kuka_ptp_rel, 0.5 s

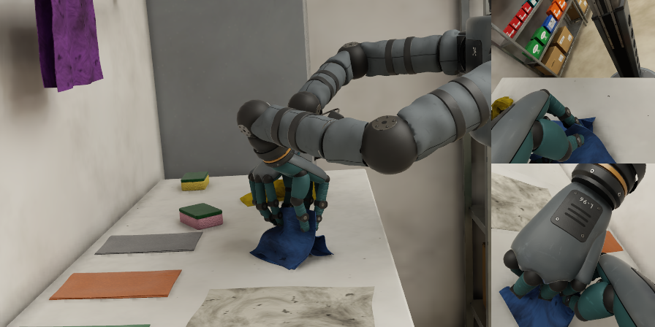R joints 90 28 -106 96 72 -38 35, 474 27 63, -6 9 -99, 71 70 2, 0, tips 18 40 124, 21 55 127, 6 54 126, -13 47 121, -28 49 110. L joints 66 27 -63 76 100 -98 -88, 419 78 64, 4 3 -100, 71 71 5, 1, tips 16 -34 124, 21 -50 126, 8 -51 125, -13 -47 122, -27 -48 109. Torso joints 770. Camera 380 1201 401, 13 -97 -19, -99 -11 -8

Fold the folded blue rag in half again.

R: PTP_REL {A1 4.18, A2 -3.07, A3 2.54, A4 -3.89, A5 4.83, A6 0.33, A7 -2.23}
L: PTP_REL {A1 7.93, A2 1.14, A3 -1.20, A4 3.89, A5 -3.47, A6 -3.65, A7 4.68}
L: GRIP(0.0)
